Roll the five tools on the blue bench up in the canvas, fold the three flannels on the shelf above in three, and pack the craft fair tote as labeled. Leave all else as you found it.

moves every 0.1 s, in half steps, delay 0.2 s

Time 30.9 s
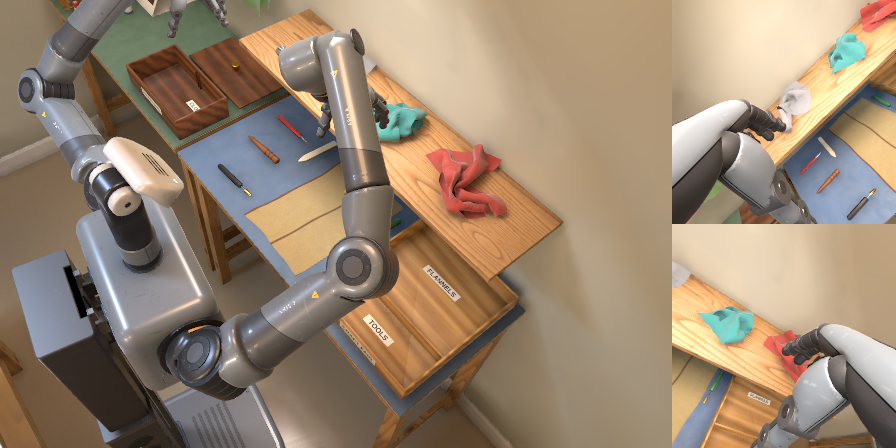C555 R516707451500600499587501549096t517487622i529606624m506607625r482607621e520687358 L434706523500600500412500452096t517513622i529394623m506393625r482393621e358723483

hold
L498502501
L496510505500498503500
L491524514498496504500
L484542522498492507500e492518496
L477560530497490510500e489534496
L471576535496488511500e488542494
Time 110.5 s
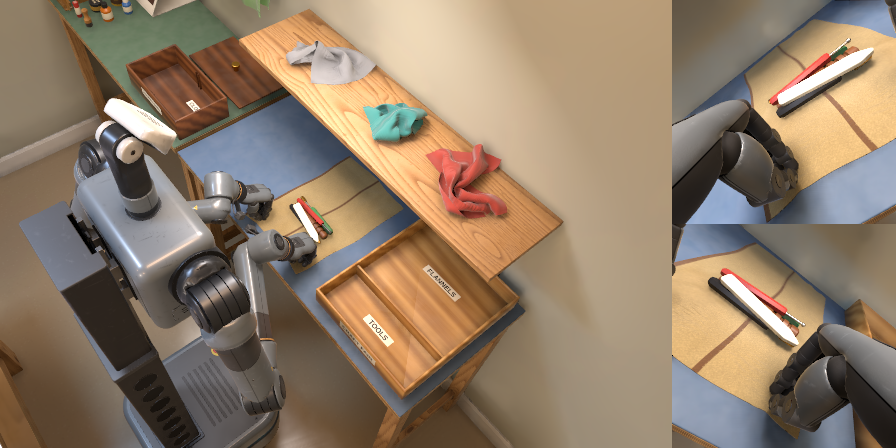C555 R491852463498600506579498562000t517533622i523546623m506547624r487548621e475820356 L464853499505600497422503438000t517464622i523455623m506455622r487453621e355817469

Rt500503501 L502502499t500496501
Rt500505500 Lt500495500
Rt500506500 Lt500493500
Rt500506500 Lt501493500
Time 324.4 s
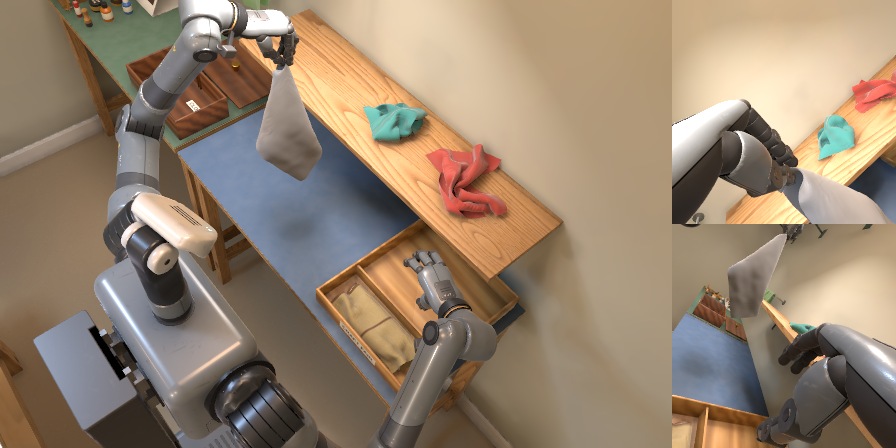C555 R557773401485585551476447581069t517504624i527589625m506590625r484590621e526797303 L484703494528595514415531458000t514463624i524450625m506449625r487453621e403742477

hold
hold
hold
hold
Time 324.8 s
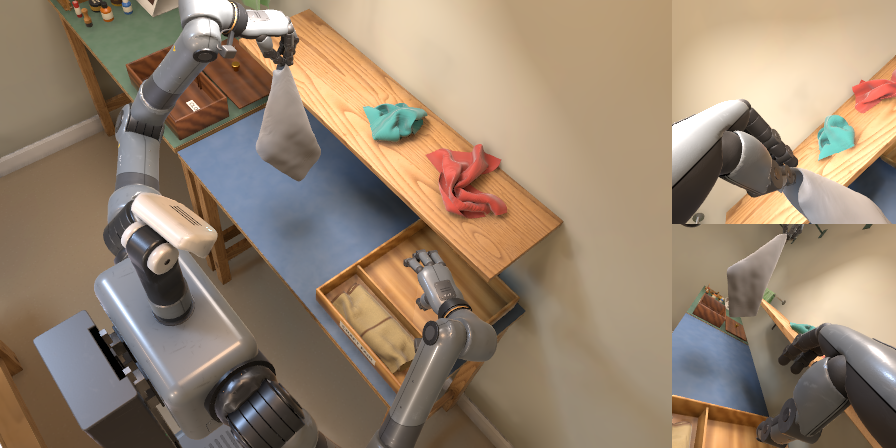C555 R557773401485585551476447581069t517504624i527589625m506590625r484590621e526797303 L484703494528595514415531458000t514463624i524450625m506449625r487453621e403742477

hold
hold
hold
R500506497 L506504488500504500500
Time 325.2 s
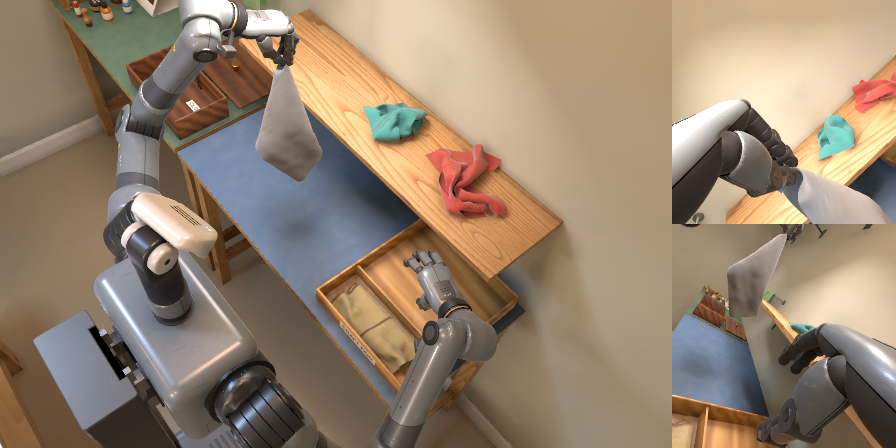C555 R557773401485585551476447581069t517504624i527589625m506590625r484590621e526797303 L484703494528595514415531458000t514463624i524450625m506449625r487453621e403742477

R501510494503500500500 L515508476500508500500
R502516493507500502500 L523512465500512500500
R504520489507500502500 L529514453500514500500
R506522488507498502500 L533516447500516500500
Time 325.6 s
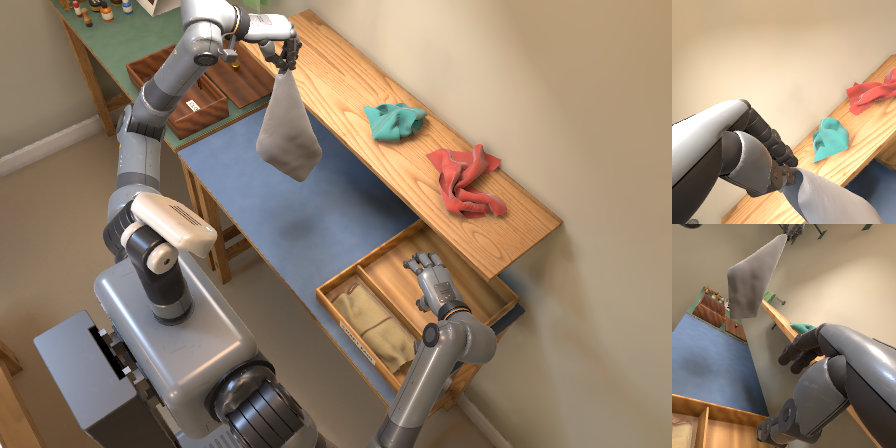C555 R557774400485584552476446581069t517504624i527589625m506590625r484590621e525798302 L486704490528595512413531461000t514463624i524450625m506449625r487453621e404743477

R504522489507498502500 L535516446500516500500
R504522492507498502500 L534516449500516500500
R503524490507500502500 L533516450500516500500
R504524489507500502500 L533516450500516500500
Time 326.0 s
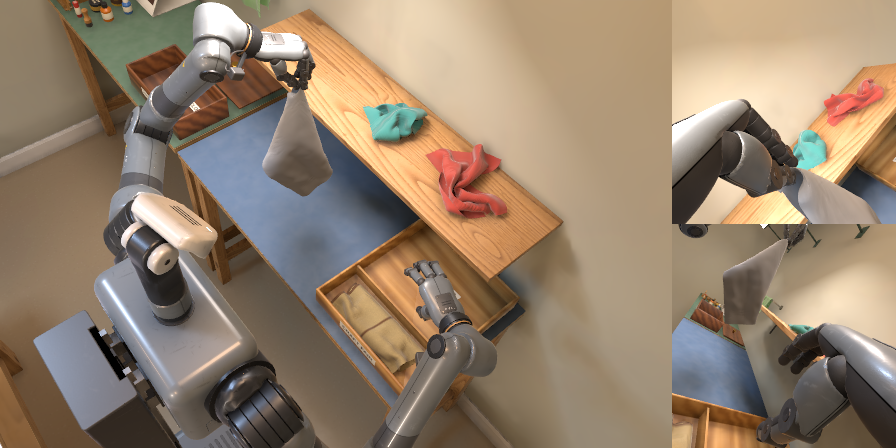C555 R557779398483581556477441577069t517504624i527589625m506590625r484590621e521800301 L493708479529595509409531471000t514463624i524450625m506449625r487453621e408745478

R504524489507498502500 L533516447499516498500
R504524489507498502500 L536516445499518498500
R504524489507500502500 L536518445500518500500
R504524489507498502500 L536520448500516500500
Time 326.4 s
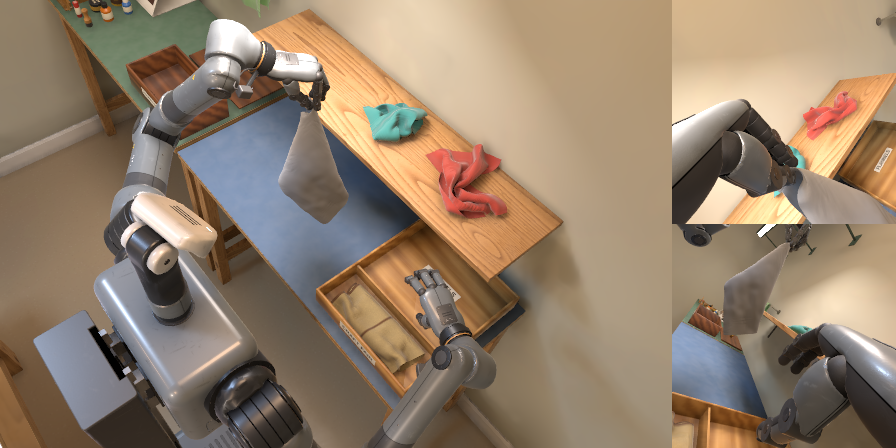C555 R558784396481577560477437574069t517504624i527589625m506590625r484590621e517802300 L500711468530595506407531482000t513463624i524450625m506449625r487453621e412746478

R504524489507498502500 L534520449500514500500
R504524489507500502500 L535526451500514500500
R503522490506500501500 L537532452499514498500
R503518490506498501500 L537538457499512498500
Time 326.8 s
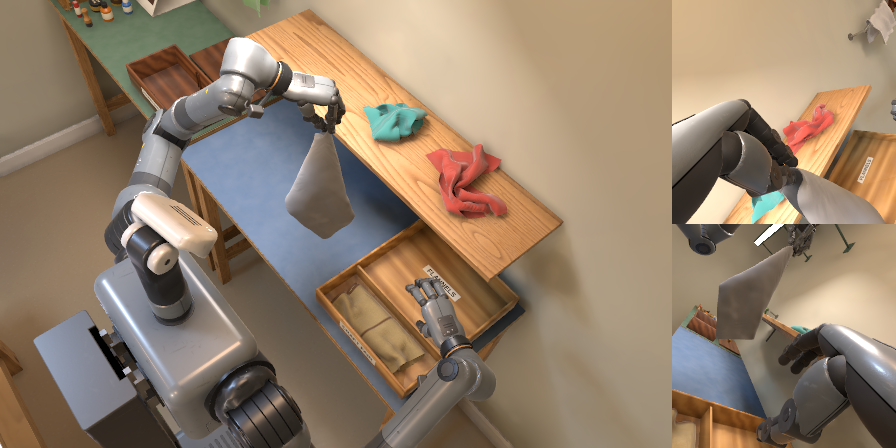C555 R559790394479573565478432570069t517504624i527589625m506590625r484590621e512805299 L509716456530595502405530494000t513463624i524450625m506449625r487453621e419748478

R502516493504498502500 L537542459500512500500
R502512496 L537542462500510500500
R500506497501500502500 L535542461500510500500
L535540461500510500500m500509495
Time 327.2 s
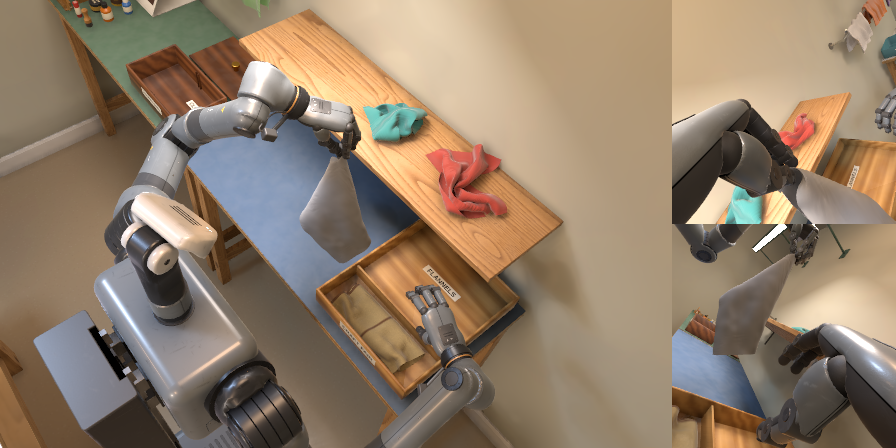C555 R560793392478571567478430568069t517504624i527589625m506590625r484590621e510805299 L516724448531595500405531502000t513463624i524450625m506449625r487453621e422751477

L535540461499510498500
L533536465499508498500
L527530469500508500500
L517520482
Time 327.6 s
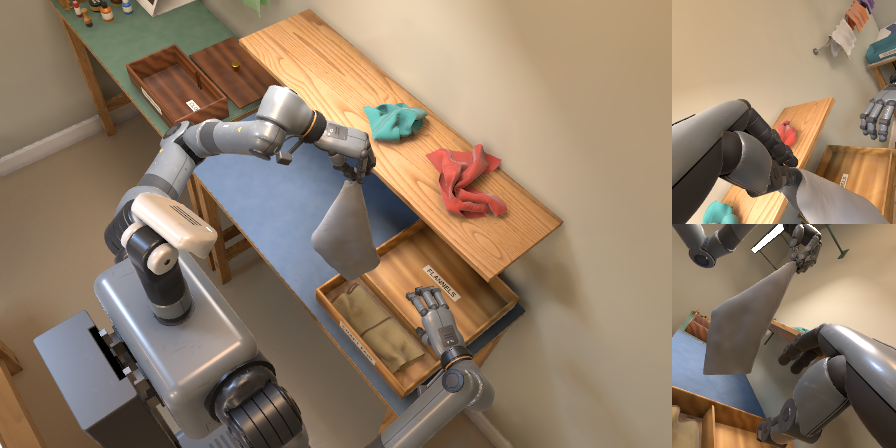C555 R560793392478571567478429567069t517504624i527589625m506590625r484590621e510805299 L525734439531595497405531509000t513463624i524450625m506449625r487453621e428755476

L508510491
hold
hold
R500500500
